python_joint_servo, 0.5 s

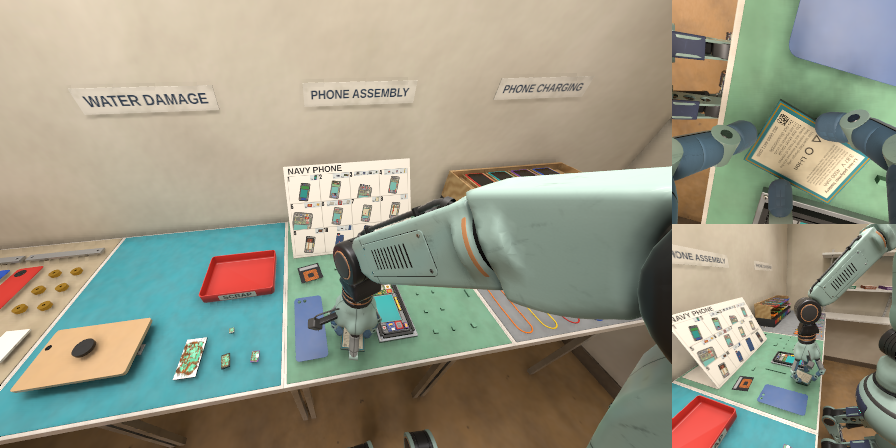R joints -20 0 128 -1 46 35, 286 120 41, -9 2 -100, 96 -25 -10, 49, tips 0 -29 145, 31 14 146, -31 15 146. Torso joints 169. Base. Camera 64 196 576, 76 -12 -64, -16 -99 0
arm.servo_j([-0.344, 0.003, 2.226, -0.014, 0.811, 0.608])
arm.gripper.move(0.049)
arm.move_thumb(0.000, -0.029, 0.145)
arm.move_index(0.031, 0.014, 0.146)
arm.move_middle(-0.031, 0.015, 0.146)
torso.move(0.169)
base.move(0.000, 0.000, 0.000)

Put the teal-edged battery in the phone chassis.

arm.servo_j([-0.165, 0.039, 2.141, 0.003, 0.900, 0.288])
arm.gripper.move(0.034)
arm.move_thumb(0.000, -0.030, 0.145)
arm.move_index(0.022, 0.013, 0.144)
arm.move_middle(-0.023, 0.014, 0.144)
